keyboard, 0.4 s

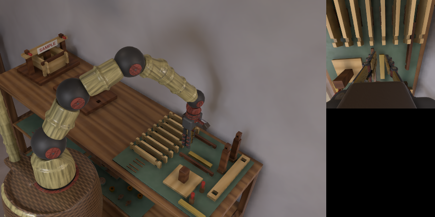R 193 1267 1206, -1 100 1, 64 0 77, 26. Base. Camera 2161, 3 66 75, 100 -5 0

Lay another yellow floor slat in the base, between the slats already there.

> d55 f14 s40
